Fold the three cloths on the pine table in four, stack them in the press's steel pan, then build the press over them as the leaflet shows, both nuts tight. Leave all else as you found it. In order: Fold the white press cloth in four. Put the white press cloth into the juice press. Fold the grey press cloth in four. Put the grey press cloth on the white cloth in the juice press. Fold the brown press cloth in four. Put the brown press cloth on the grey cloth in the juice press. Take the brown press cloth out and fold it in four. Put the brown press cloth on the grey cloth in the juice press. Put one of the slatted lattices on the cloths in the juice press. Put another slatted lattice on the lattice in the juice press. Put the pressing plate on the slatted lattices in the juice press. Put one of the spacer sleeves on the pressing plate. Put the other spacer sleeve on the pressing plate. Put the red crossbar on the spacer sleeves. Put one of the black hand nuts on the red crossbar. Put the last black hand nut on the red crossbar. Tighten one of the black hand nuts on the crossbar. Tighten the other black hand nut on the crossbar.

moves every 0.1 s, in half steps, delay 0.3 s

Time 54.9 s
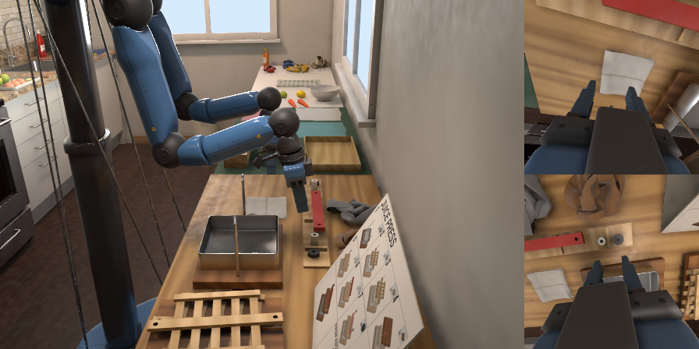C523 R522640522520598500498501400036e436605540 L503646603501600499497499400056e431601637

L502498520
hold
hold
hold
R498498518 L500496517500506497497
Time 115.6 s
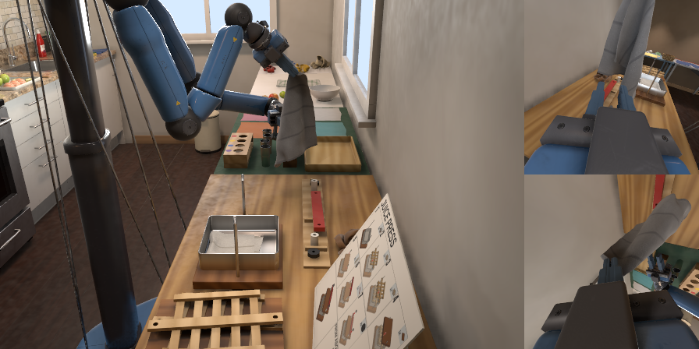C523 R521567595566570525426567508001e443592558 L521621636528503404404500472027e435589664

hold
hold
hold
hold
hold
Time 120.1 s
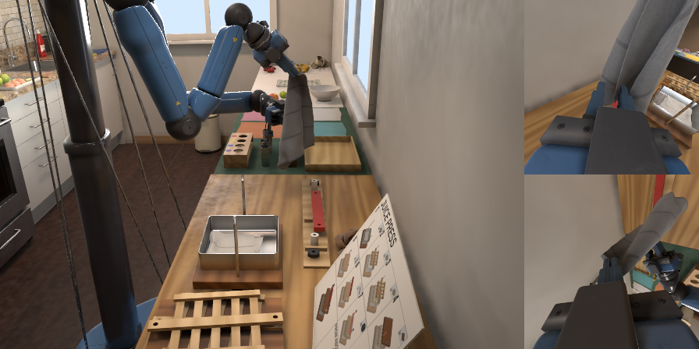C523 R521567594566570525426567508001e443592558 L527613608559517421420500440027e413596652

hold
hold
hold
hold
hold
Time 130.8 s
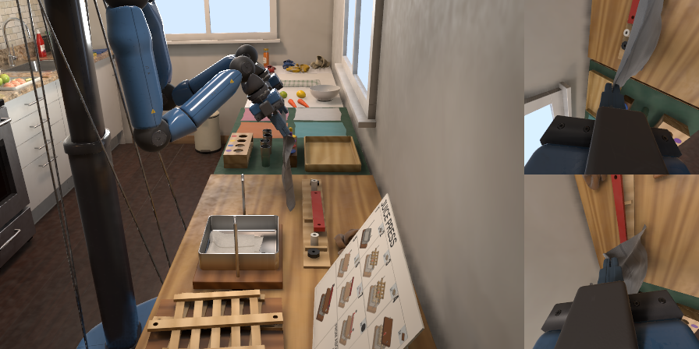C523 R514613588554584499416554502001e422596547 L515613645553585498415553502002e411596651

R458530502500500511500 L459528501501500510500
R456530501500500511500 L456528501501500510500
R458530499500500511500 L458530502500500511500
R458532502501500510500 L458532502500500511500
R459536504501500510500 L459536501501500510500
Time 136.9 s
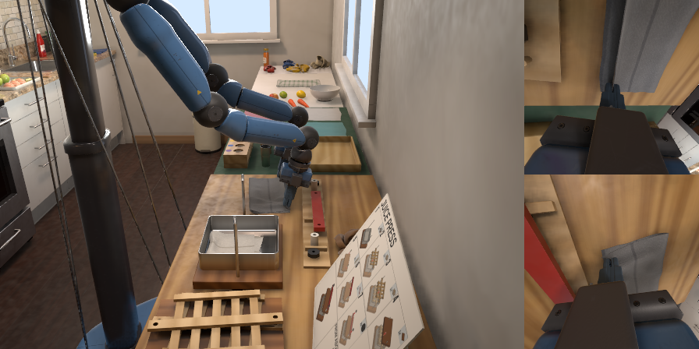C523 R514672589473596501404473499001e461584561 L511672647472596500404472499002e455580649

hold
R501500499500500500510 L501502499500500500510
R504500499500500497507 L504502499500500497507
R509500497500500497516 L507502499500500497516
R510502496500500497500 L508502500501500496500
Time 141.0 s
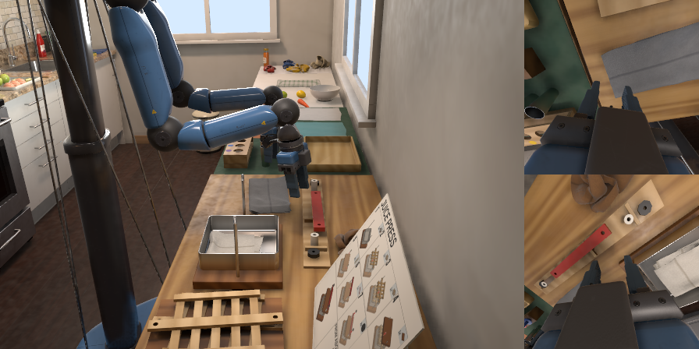C523 R522641544517599500454508412044e433595544 L503657649497600496463495407043e424594651

R500498442493472498500 L490508498499470499500
R500498448496476499500 L492510497499474499500
R499498459496482499500 L494508497499480499500
R501500472496486499503 L496504499499486501500
R499500484 L497502500
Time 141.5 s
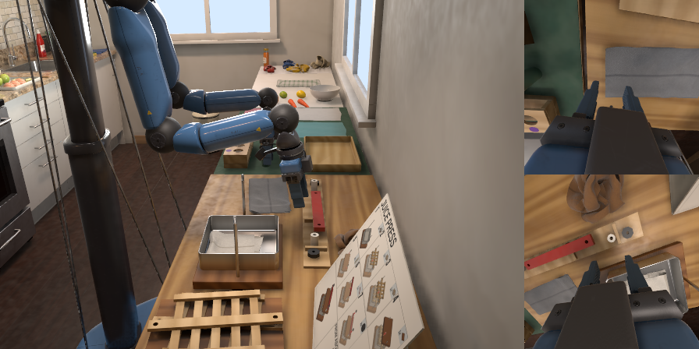C523 R522640529519598500478504402047e433595542 L500659648500600494490494401046e420595651

L500500500500498500500
R500498500500500500500 L500500500
hold
R500500500
hold
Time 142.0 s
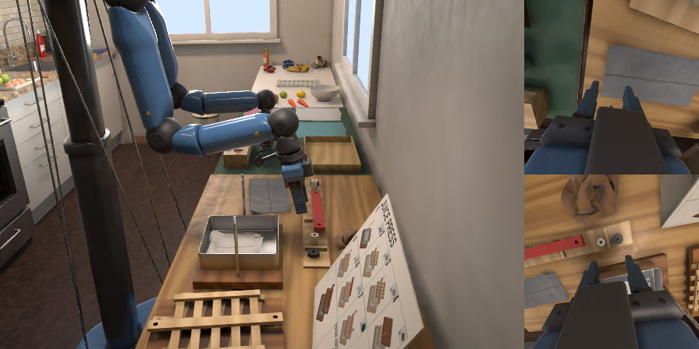C523 R522640522521598500489502401050e433595541 L499660648500600493501493400046e419595651

hold
hold
L499516499
L500534497
L501548496
L501552496
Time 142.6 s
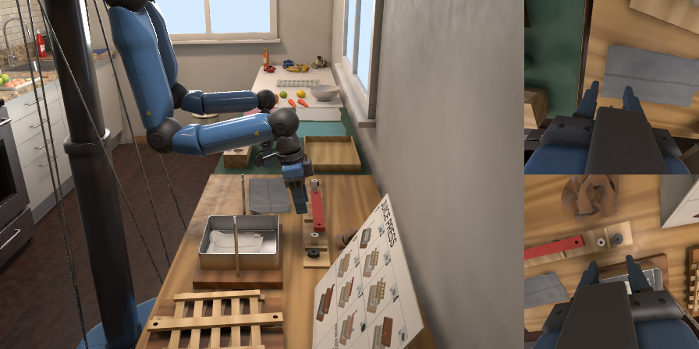C523 R522640522521598500489502401050e433595541 L499661647500600493501493400046e419595651

L501546499
L501534499
L500524500
L500518500
L500510500
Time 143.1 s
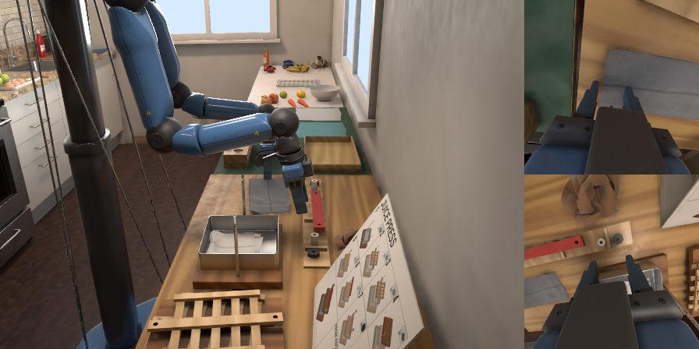C523 R522640522521598500489502401050e433595541 L499673647500600493501493400046e421594651

hold
L500506500
hold
hold
L500506497499498499493
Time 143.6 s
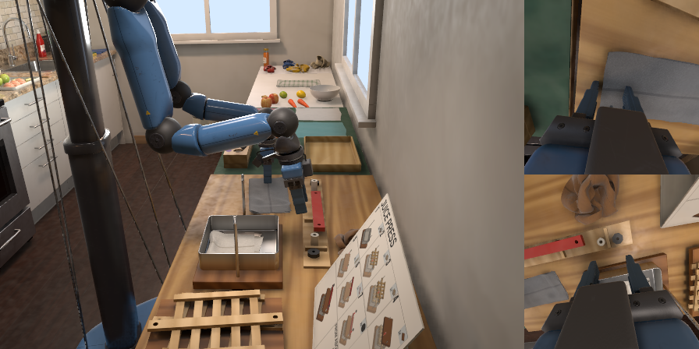C523 R522640522521598500489502401050e433595541 L499676647500600493501493400046e423594651

L500506494499498499486
L499506493
L499506490497500500478
L499504487
L499504487497500500490
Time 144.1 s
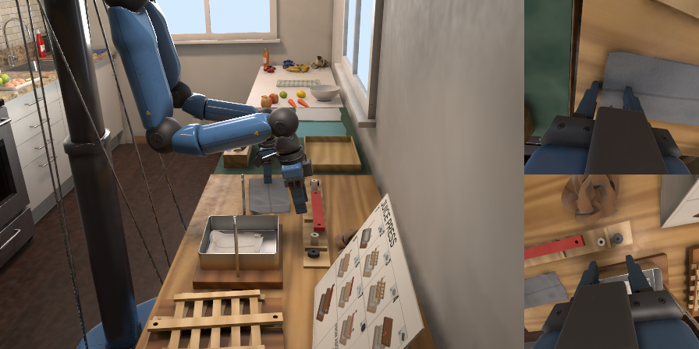C523 R522640522521598500489502401050e433595541 L499676647501600494502494400039e422594651

L500504489
L499504490499500501492
L497504491499500501492
L499506493500500500500
L499506496500500500495
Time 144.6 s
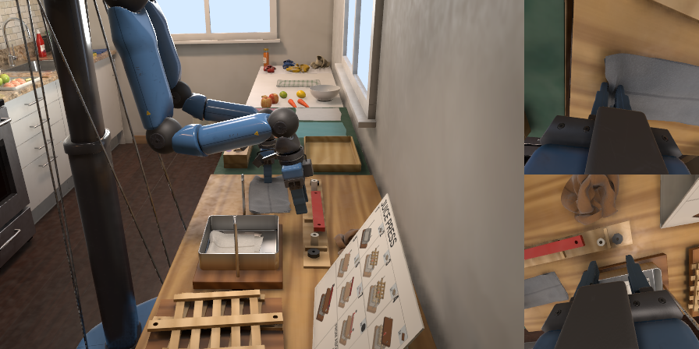C523 R522640522521598500489502401050e433595541 L499676644501600493502493400010e423594651

hold
L499506499
hold
hold
L499498499
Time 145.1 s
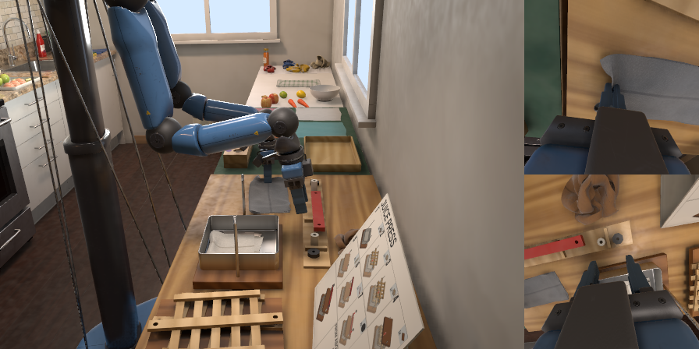C523 R522640522521598500489502401050e433595541 L499676643501600493502493400003e423594650

L497492497
L500480494
L500470492
L499468490
L497470491
L499470493
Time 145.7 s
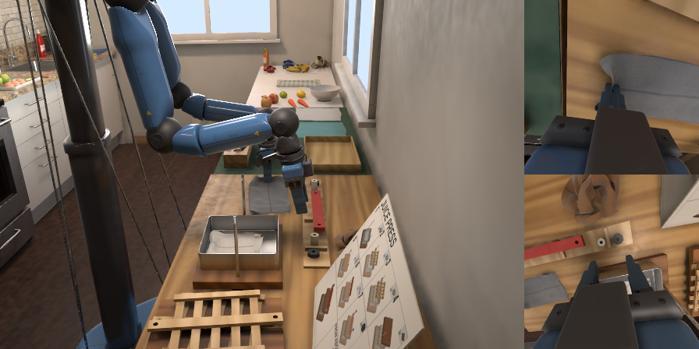C523 R522640522521598500489502401050e433595541 L499673642500600493502493400003e421594650

L500470492
L502476493
L501486496
L501494499
L500498500
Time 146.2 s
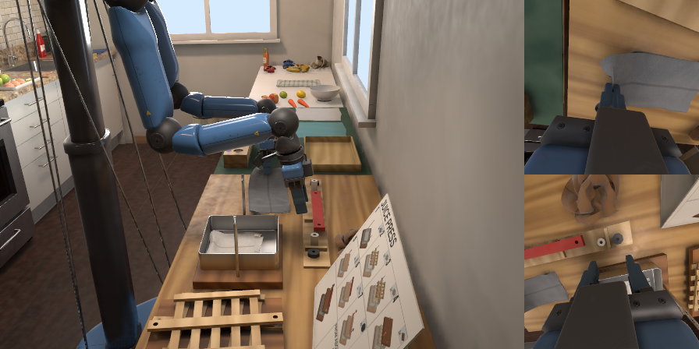C523 R522640522521598500489502401050e433595541 L499665640501600493502493400003e420595650

hold
hold
L499492493
L499482484503500500500
L500476477
L501474472506500500500
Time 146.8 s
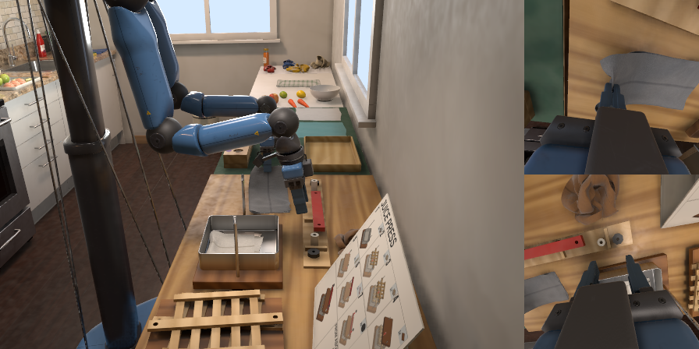C523 R522640522521598500489502401050e433595541 L499664639500600493502493400003e420595650

L502476468506500500500
L501478463506500500500
L499482462506500500500
L499486459507500502500
L499488456507500502500
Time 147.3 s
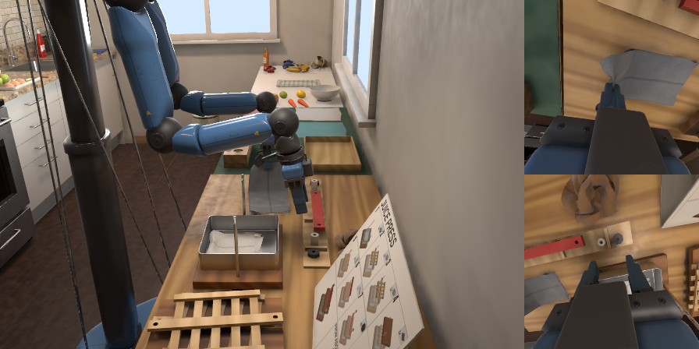C523 R522640522521598500489502401050e433595541 L499658633500600497502497400003e420594648

L502490456508500500500
L502494456508500500500
L499498456508500500500
L499502456507500499500
L501508458507500499500
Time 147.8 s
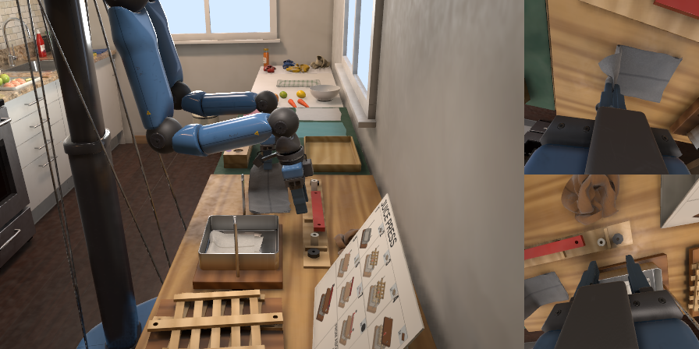C523 R522640522521598500489502401050e433595541 L500654621500600504502504400003e424593644

L501514458508500500500
L499520459507500502500
L501522460507500502500
L501524463508500500500
L501526466507500499500
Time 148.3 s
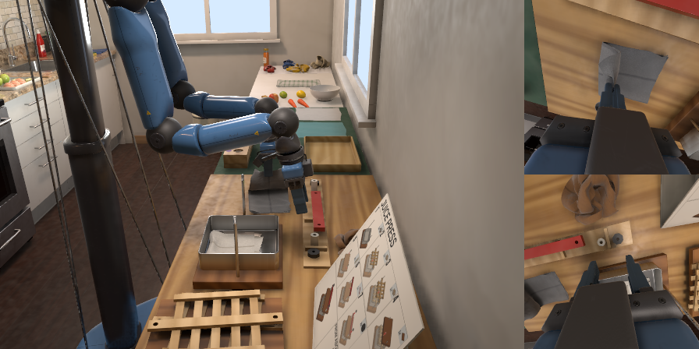C523 R522640522521598500489502401050e433595541 L500655609500599512502512401003e429591638

L501526466504500499500
L501530469506500500500
L499532473506502500500
L499532476504502499500
L500530480503500500500
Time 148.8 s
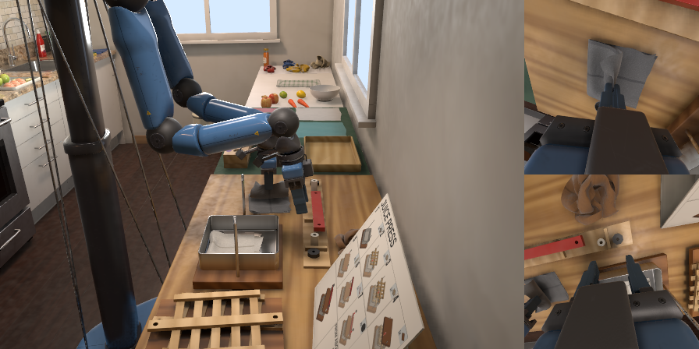C523 R522640522521598500489502401050e433595541 L500664598500598520502520402003e436587629

L502522484503500500500
L500516489503500500500
hold
L500502500
hold
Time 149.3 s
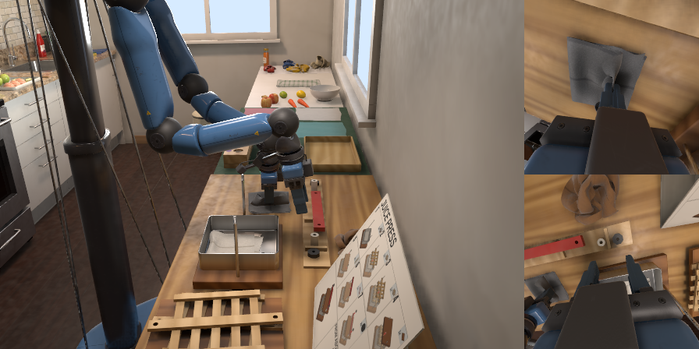C523 R522640522521598500489502401050e433595541 L500671593500597524502524403003e441583623

hold
hold
L499502499
L500504497500500500512
L501504496497500500500
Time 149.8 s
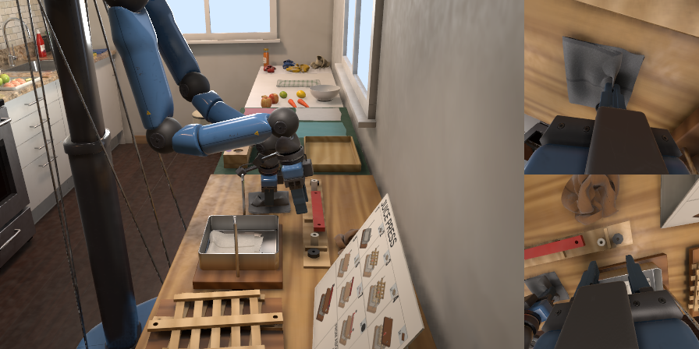C523 R522640522521598500489502401050e433595541 L500672592500597524502524403003e442582622

L499502496497500500523
L497502494497500500500
L499502490494500500500
L500500483492500500500
L500500477492500500500
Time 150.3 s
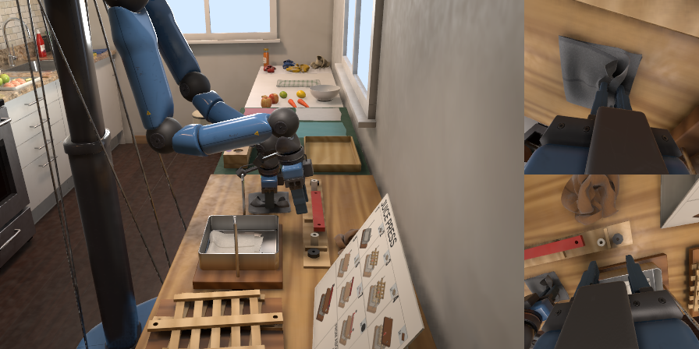C523 R522640522521598500489502401050e433595541 L500673591500598522502522402026e443582621

L500502475489500500500
L500502475489500500500
L499502476489500500500
L500502475490500498500
L500502475492500500500
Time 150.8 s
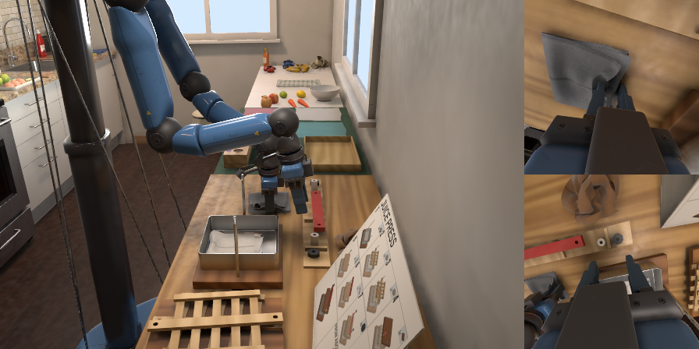C523 R522640522521598500489502401050e433595541 L500674585500599514502514401026e443581621

L500500475490500501500
L500500475490500501500
L500500477492500500500
L500500486
L499500496
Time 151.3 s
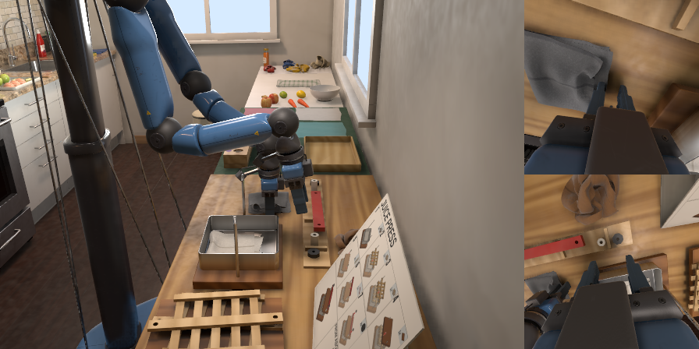C523 R522640522521598500489502401050e433595541 L500674579500600505502505400026e444580620

hold
hold
L500480500499500499500
L500460503497502500503
L500448506497502500500
L498442510497502500506
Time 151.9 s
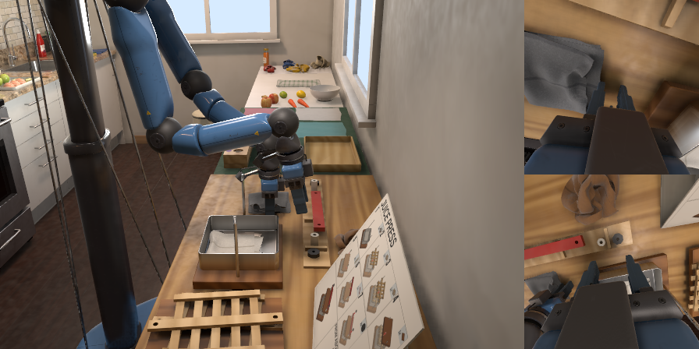C523 R522640522521598500489502401050e433595541 L501674576500600502502502400026e444580619

L499444528
L502448551500502500500
L503454569501504501500
L503458584501504501505
L503464586500504500500
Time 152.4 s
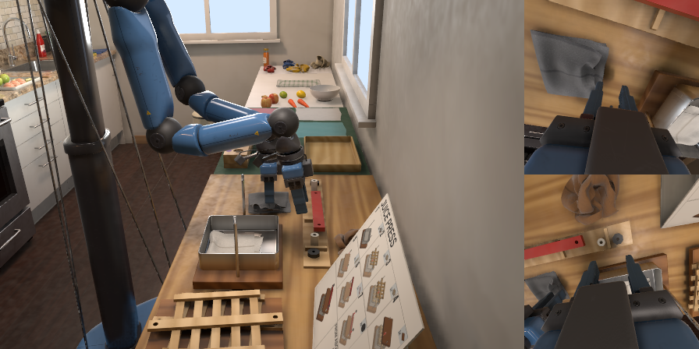C523 R522640522521598500489502401050e433595541 L500661579501600499500499400032e437586626

L503472584501506499504
L504476582501506499500
L504478579501508499500
L504482574501508496500
L506488564501506496503
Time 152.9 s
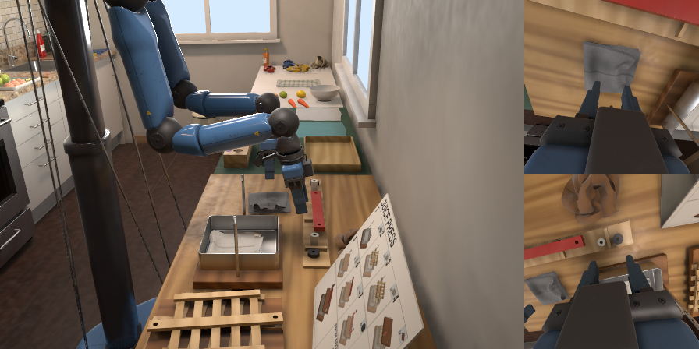C523 R522640522521598500489502401050e433595541 L501649602501600499495500400041e429592639

L505492551501506499500
L502496537
L501498518
hold
hold
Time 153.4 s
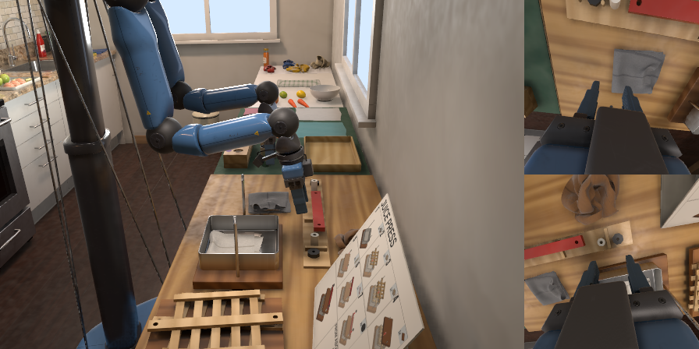C523 R522640522521598500489502401050e433595541 L502645620503600499489500401044e425593645

R498500516499492501500 L505498511500506497500
R498500535496484501497 L511496523501510496500
R495498552496478501500 L515494533501514496500
R493498562496474501500 L519492540500518494497
R490500568494470503500 L522490543502522493500
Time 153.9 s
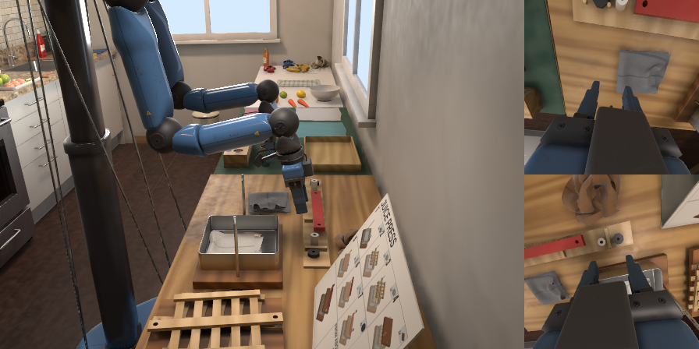C523 R522640524520598500493501400050e433595542 L503645623504600500486500401044e424593645

R487500570494468506500 L523490544504522493500
R487500570496466504500 L522492543504522493500
R486500569494466503500 L522492543502522493500
R482502568494466503500 L522492540502522493500
R480502566494466503497 L522490540503522492500
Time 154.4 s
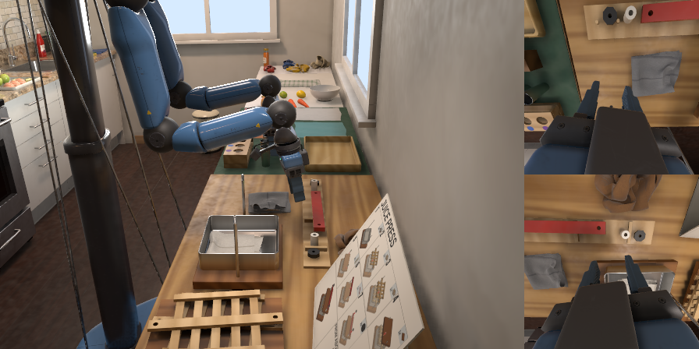C523 R519640542517598499521496402047e430595545 L509643634510600500468504405041e425593648

R478506566497466503500 L522490540504520493500
R475512566497466503500 L523490539504518493496
R473516565496468501500 L523492539504518493500
R471518565496468501500 L523492539504520493500
R466522560497466503500 L523492536504520493500
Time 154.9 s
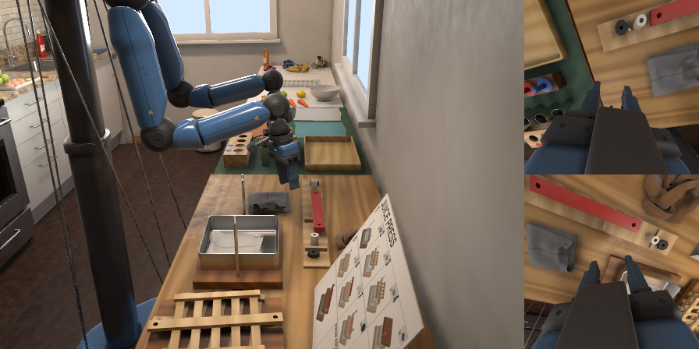C523 R514641561515599500552492415047e427596546 L515640646517599500449508414037e427593650

R466524557497466503500 L521492533504518493500
R466524555497466503500 L516492529504518493500
R467524552496466501500 L515492524504518493497
R467524546496466501500 L511494520504518493500
R470522543497466503500 L508496517504516493500
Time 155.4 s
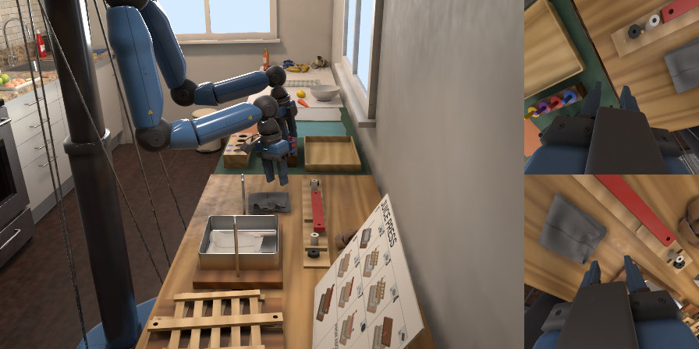C523 R505647578513599500576489436044e424596547 L521638656523597500435515425037e429592652

R468522542497466503500 L507496516503514494500
R467522540499466501500 L507496513504514496500
R467522538499466501500 L505496511506516494500
R470524535496466501500 L505498511506516494500
R474526531497466500500 L506498509503514494500
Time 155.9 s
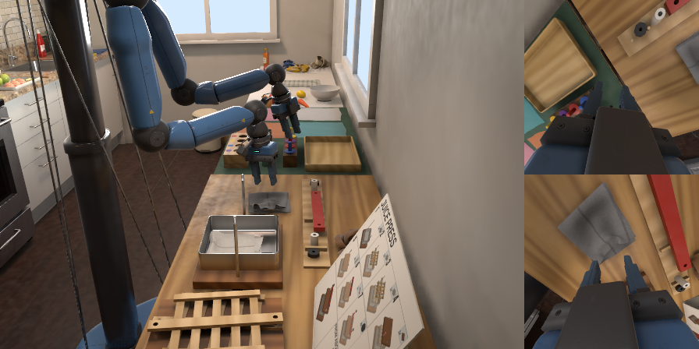C523 R496654591512599500593489465044e422596547 L524637661529596499425522437034e429592654

R477528525499468501500 L503498506503514494500
R481530518499474501500 L501498504504512496500
R486530514499482501500 L501498501503508497500
R490532510500490500500 L500498500501504499500
R494530506
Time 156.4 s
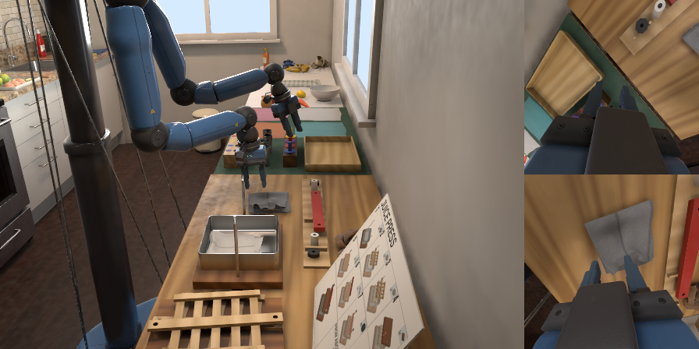C523 R489661599511599500599489496044e422596547 L525637663533594499418528450034e427593654

R497524503500500500500
R499518501
R499510501
L500500500
hold
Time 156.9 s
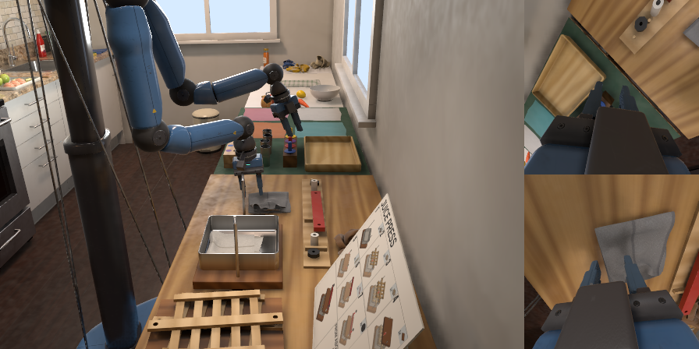C523 R487669601511599500599489502044e422596548 L526636663534594499417529452034e427593654

hold
R500504500
R500508500
R500512500
R500516500
R500518500
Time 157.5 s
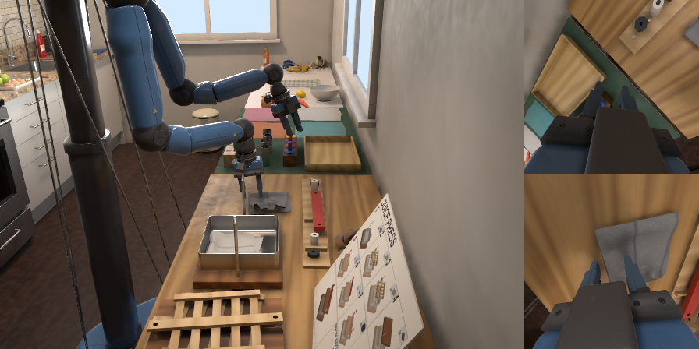C523 R487671601511599500599489502044e423596548 L526636663534594499417529452034e427593654

R500518500
R500512500
R499508499
hold
hold
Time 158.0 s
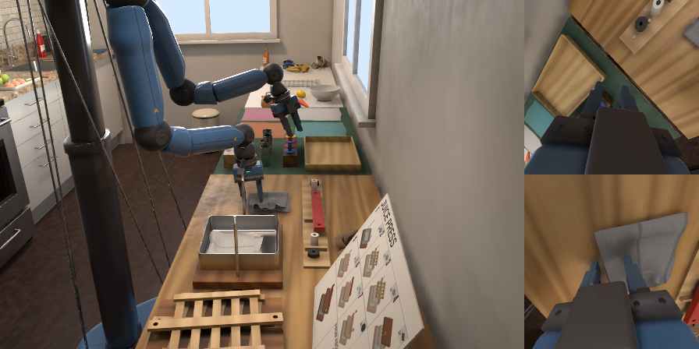C523 R487675601511599500599489502044e424596549 L526636663534594499417529452034e427593654

R503504500500500500493
R506504500500500500486
R508504500
R511502500500500497482
R511502500
